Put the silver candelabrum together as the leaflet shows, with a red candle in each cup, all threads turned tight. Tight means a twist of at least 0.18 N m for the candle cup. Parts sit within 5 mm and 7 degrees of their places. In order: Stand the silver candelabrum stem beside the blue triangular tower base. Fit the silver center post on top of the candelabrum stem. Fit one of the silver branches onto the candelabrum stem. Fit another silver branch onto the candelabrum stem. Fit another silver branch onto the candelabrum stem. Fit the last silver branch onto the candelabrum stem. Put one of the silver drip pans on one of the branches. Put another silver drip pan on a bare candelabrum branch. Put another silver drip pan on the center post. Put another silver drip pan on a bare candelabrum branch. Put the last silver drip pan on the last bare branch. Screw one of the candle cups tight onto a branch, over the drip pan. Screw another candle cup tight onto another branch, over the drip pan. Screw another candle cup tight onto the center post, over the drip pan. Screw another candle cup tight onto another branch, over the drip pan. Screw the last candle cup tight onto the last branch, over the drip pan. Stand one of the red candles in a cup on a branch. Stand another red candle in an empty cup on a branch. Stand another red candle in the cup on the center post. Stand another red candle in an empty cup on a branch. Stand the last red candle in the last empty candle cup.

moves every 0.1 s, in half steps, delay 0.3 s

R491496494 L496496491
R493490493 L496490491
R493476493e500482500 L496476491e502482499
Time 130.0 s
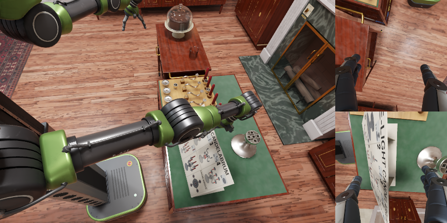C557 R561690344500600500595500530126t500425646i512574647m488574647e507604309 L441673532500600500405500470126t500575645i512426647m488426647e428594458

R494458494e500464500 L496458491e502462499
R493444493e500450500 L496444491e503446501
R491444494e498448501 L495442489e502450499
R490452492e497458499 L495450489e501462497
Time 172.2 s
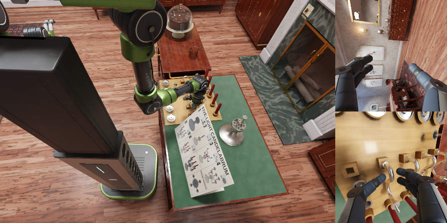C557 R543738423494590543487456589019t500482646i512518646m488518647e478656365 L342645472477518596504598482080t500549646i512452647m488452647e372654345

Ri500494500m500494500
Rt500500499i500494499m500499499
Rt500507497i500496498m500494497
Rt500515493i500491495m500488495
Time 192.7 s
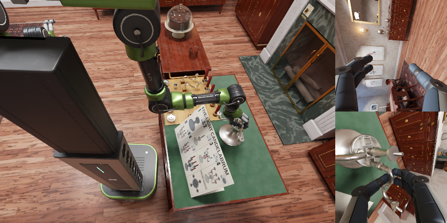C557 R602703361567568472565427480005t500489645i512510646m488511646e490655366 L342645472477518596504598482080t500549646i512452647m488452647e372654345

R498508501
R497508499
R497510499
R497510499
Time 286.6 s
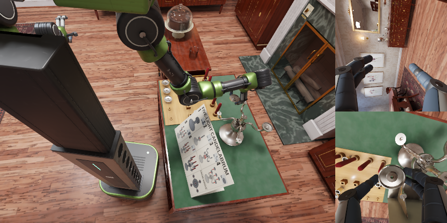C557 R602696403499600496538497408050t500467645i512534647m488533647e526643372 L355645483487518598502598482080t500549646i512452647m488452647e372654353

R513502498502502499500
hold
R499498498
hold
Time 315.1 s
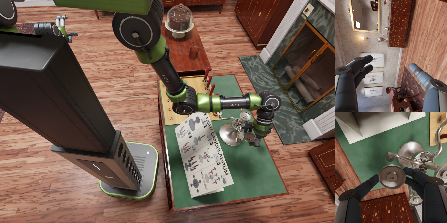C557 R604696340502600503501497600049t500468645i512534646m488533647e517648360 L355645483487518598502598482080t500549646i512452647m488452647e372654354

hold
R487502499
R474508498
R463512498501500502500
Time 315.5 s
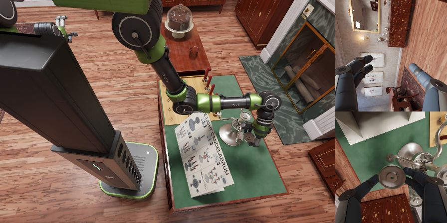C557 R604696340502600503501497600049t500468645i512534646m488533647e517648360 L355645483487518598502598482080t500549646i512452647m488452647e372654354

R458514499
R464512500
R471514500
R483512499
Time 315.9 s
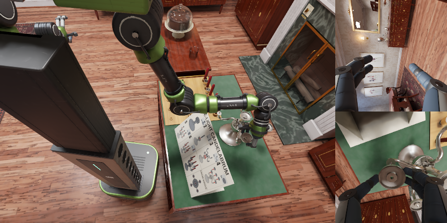C557 R599698340501600503501497600049t500468645i512534646m488533647e513650361 L355645483487518598502598482080t500549646i512452647m488452647e372654354

R490512499
R494510499
R497510499
R499510498
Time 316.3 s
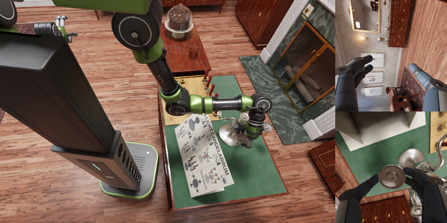C557 R596701340501600504501496600049t500468645i512534646m488533647e510651361 L355645483487518598502598482080t500549646i512452647m488452647e372654354

R499508498
hold
hold
hold
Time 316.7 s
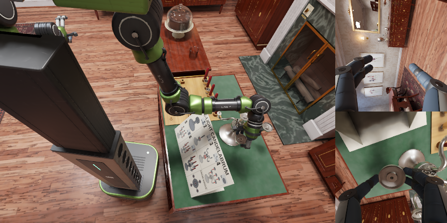C557 R596703340501600504501496600049t500468645i512534646m488533647e510651361 L355645483487518598502598482080t500549646i512452647m488452647e372654354

hold
hold
R496498501
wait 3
R497506499
R497514499
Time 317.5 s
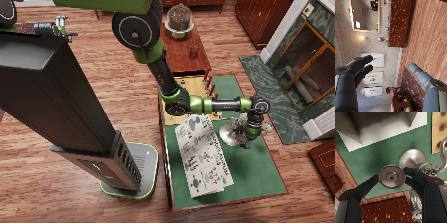C557 R596703341501600504501496600049t500468645i512534646m488533647e509651361 L355645483487518598502598482080t500549646i512452647m488452647e372654354

R497518499
R497516499t500514497i500487498m500487498
Rt500505499i500496499m500496499
Rt500499500i500501500m500501500
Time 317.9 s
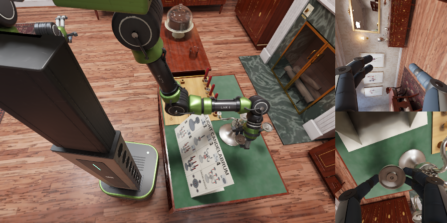C557 R596705341501600504501496600049t500468645i512534646m488533647e509651361 L355645483487518598502598482080t500549646i512452647m488452647e372654354

Rt500498500i500502500m500502500
Rt500497500i500503500m500503500
Rt500496500i500504500m500504500
Rt500493500i500506500m500506500
Ri500504500m500504500
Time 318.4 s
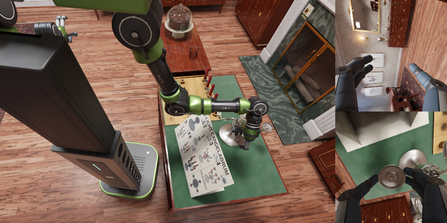C557 R596706341501600504501496600054t500465645i512536646m488535647e509651361 L355645483487518598502598482080t500549646i512452647m488452647e372654354

hold
hold
hold
Rt500500501
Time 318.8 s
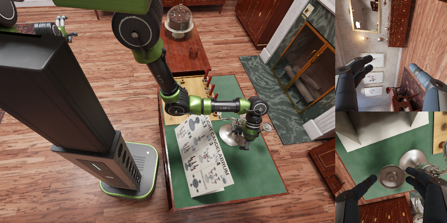C557 R596706341501600504501496600066t500458645i512541646m488540647e509651361 L355645483487518598502598482080t500549646i512452647m488452647e372654354

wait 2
R499476498
R494454502500498500500t500497500i500503500m500503500
R476446526500490500500
R456454556500480500500m500503500
R436470584500470500500
R423482602500466500500
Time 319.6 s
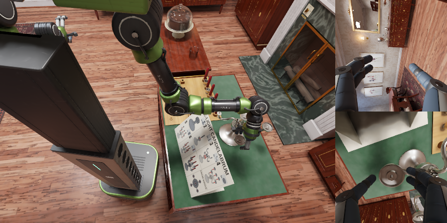C557 R595702341501600504500496600069t500457646i512542646m488542647e508651361 L355645483487518598502598482080t500549646i512452647m488452647e372654354

R417492610500462500500
R415498614500460500500
R414502613500460500500
R414506613501460502500
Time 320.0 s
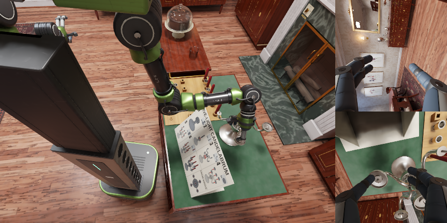C557 R585697355501600503484497599072t500455646i512543646m488544647e495655364 L355645483487518597502598482080t500549646i512452647m488452647e372654353

R417508613501460502500
R417508613501460502500
R415508614500462500500
R415508614500462500500
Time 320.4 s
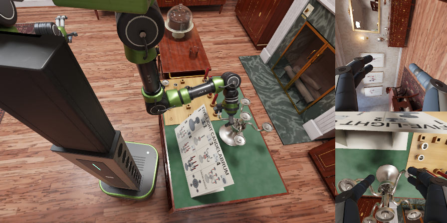C557 R572698374500600502462498592072t500455646i512544646m488544647e482656364 L355645483487518597502598482080t500549646i512452647m488452647e372654354

R416508616501460502500
R418508615501460502500
R418510615501460502500
R417512613503460501500
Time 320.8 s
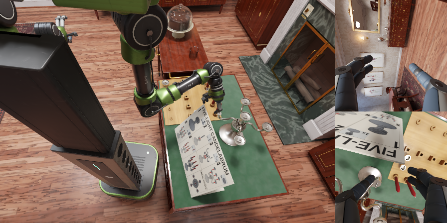C557 R558699393500600501442499582072t500455646i512544646m488544647e475656360 L355645483487518597502598482080t500549646i512452647m488452647e372654354

R415514614503460501500
R415518614501460502500
R418522615501460502500
R418524615501460502500
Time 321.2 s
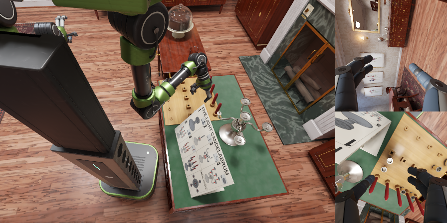C557 R544701412500600501425499566072t500455646i512544646m488544647e475656359 L355645483487518597502598482080t500549646i512452647m488452647e372654354

R420530614503458501500
R420534614502458499500
R420540611500458500500
R422546610501458502500
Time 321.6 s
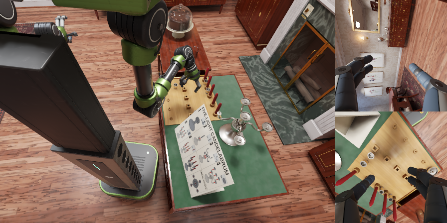C557 R530704431499600500412499547072t500455646i512544646m488544647e478656362 L355646483487518597502598482080t500549646i512452647m488452647e372654354

R424556606501460502500
R426564605503460501500
R428574598503460501500
R431580594503460501500
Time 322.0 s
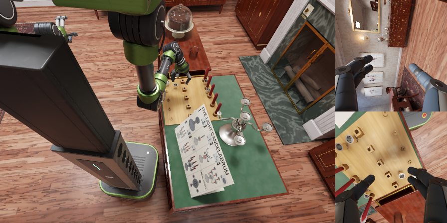C557 R517711449500600499403500525072t500455646i512544646m488544647e480656371 L355646483487518597502598482080t500549646i512452647m488452647e372654354

R436584588503462501500
R442584582503464501500
R450580569501470502500
R460574555501476502500
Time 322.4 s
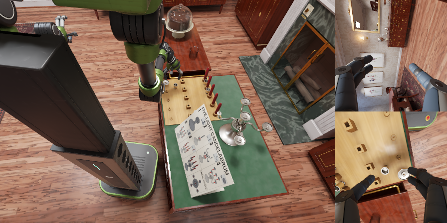C557 R506724465500600499400500502072t500455646i512544646m488544647e480654382 L355646483487518597502598482080t500549646i512452647m488452647e372654353

R476564535
R486552519503492501500
R494532506
hold
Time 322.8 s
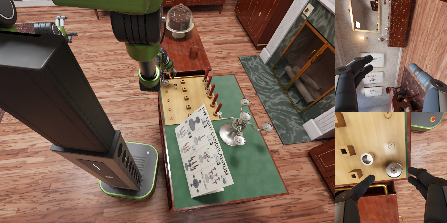C557 R498737476500600499401500486072t500455646i512544646m488544647e479651394 L355646483487518597502598482080t500549646i512452647m488452647e372654353

hold
hold
hold
hold
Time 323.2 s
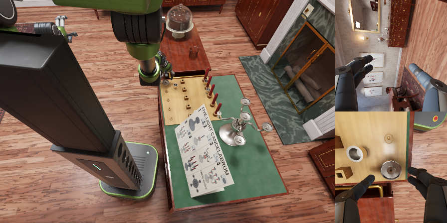C557 R496742478500600500401500483072t500455646i512544646m488544647e479650397 L355646483487518597502598482080t500549646i512452647m488452647e372654353

hold
R502500499
R503500498
hold
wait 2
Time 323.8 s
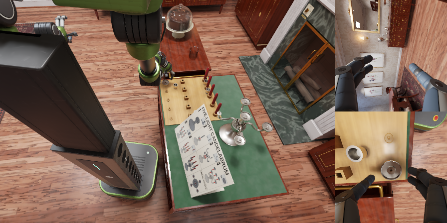C557 R497743478500600500401500484072t500455646i512544646m488544647e479650397 L355646483487518597502598482080t500549646i512452647m488452647e372654353

R501512497499500498500
R501524497
R499532498
R499534498
R499530498
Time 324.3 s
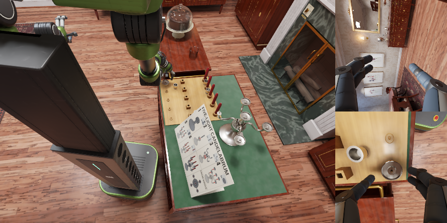C557 R497744478500600500401500484072t500455646i512544646m488544647e479649398 L355646483487518598502598482080t500549646i512452647m488452647e372654353

R499524496t500504500i500496500m500496500
R501518497i500495500m500495500
R501510497t500505500i500495500m500495500
R501506497t500505500i500495500m500495500
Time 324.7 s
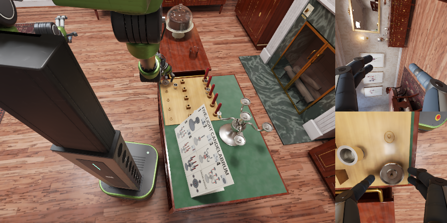C557 R497749478500600499401500483072t500455646i512543646m488544647e479647402 L355646483487518597502598482080t500549646i512452647m488452647e372654353

Rt500505500i500495500m500495500
Rt500505500i500495500m500495500
Rt500505500i500495500m500495500
Rt500505500i500495500m500495500
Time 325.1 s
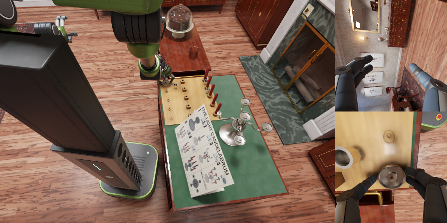C557 R497751478500600500401500484060t500461646i512538646m488538647e479647404 L355646483487518597502598482080t500549646i512452647m488452647e372654353

Rt500501500i500499500m500499500
Rt500508498i500495499m500494499
Rt500516496i500489498m500489498
Rt500521494i500484497m500484497
Rt500519495
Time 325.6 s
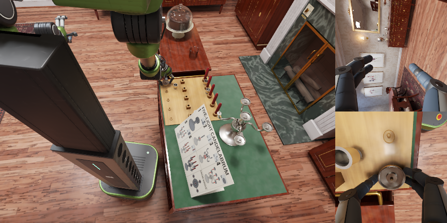C557 R497752478500600500401500484052t500465646i512534647m488534647e479647404 L355646483487518597502598482080t500549646i512452647m488452647e372654353

Rt500520495i500483496m500482496
Rt500519495
R500488500
R500470500
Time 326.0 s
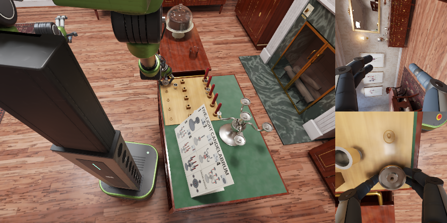C557 R497752478500600500401500484050t500467645i512533646m488534647e479647404 L355646483487518597502598482080t500549646i512452647m488452647e372654353

R503446498
R506422491
R523412473
R547416447500502500500
R568426426500504500500
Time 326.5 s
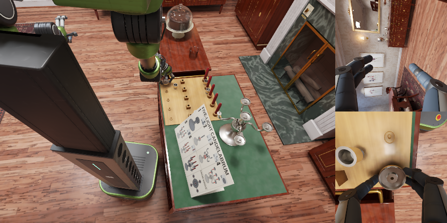C557 R497746478500600500401500484050t500467645i512533646m488534647e479649398 L355646483487518597502598482080t500549646i512452647m488452647e372654353

R581434412499506498500
R587438406499506498500
R588442405499506498500
R587444403499506498500
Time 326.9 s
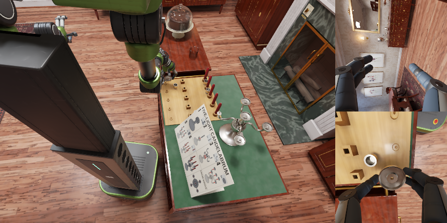C557 R505733470500600500401500485050t500467645i512533646m488534647e480654382 L354646483487518598502598482080t500549646i512452647m488452647e372654353

R587446403499506498500
R588448405498506497500
R588448405498506497500
R588448405499506498500
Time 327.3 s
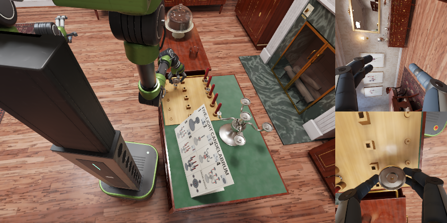C557 R520723455501600500401501488049t500467645i512533646m488534647e480656368 L355645483487518598502598482080t500549646i512452647m488452647e372654353

R590448404499506498500
R590450404499506498500
R589450402498506497500
R587450403498506497500
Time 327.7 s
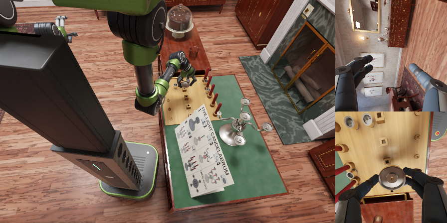C557 R534715439501600499400501492049t500467645i512533646m488534647e477656360 L355645483487518598502598482080t500549646i512452647m488452647e372654353

R587450403499506496500
R589450402499506496500
R589452402499506498500
R587454403499506498500
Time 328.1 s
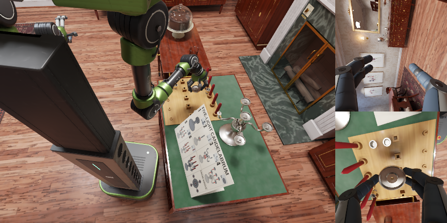C557 R549707424502600499400502495049t500467645i512533646m488534647e474656358 L355646483487518598502598482080t500549646i512452647m488452647e372654354

R584456406
R574464410498504497500
R564470419498504497500
R547484430
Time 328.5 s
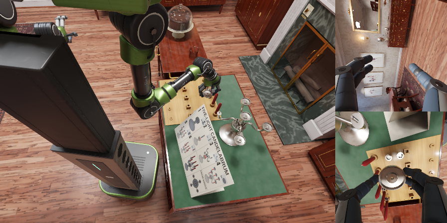C557 R564699408503600499400502498049t500467645i512533646m488534647e475656360 L355645483487518598502598482080t500549646i512452647m488452647e372654353

R530500444
R515508461499502498500
hold
R501502490
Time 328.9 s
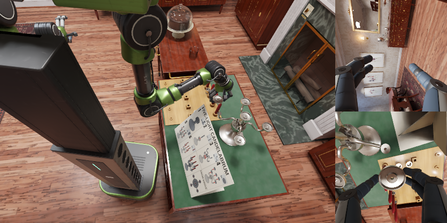C557 R574695395503600498400503500049t500467645i512533646m488534647e477656362 L355645483487518598502598482080t500549646i512452647m488452647e372654353

R499500496
hold
hold
hold
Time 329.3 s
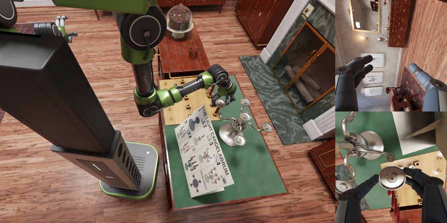C557 R576696392504600498400504501049t500467645i512533646m488534647e477656362 L355645483487518598502598482080t500549646i512452647m488452647e372654354

hold
hold
R496498498
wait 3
R500504486501500502500
R501510473
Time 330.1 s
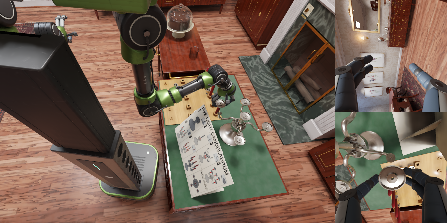C557 R576696392504600498400504501049t500467645i512533646m488534647e477656362 L355645483487518598502598482080t500549646i512452647m488452647e372654354

R501514461502500503500
R499516460
R499516462501500504500
R499516469
R499514481
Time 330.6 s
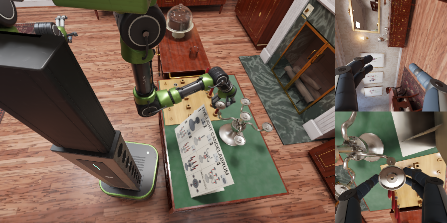C557 R576698388503600499400503501049t500467645i512533646m488534647e476656362 L355645483487518598502598482080t500549646i512452647m488452647e372654354

R501512490
R499510496
R499510498
R499510498
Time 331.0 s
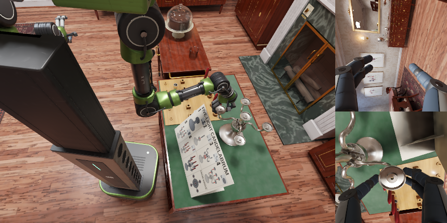C557 R576701383501600499400501501049t500467645i512533646m488534647e475656362 L355645483487518598502598482080t500549646i512452647m488452647e372654354

R499510498
hold
hold
hold
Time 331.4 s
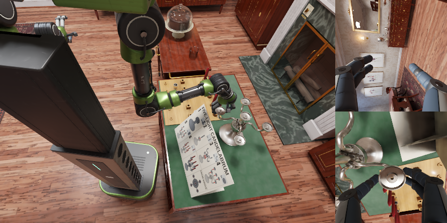C557 R576703383501600499400501501049t500467645i512533646m488534647e475656362 L355645483487518598502598482080t500549646i512452647m488452647e372654354

hold
R499506498
R499514498
R499518498
R499516498t500514497i500487497m500486497
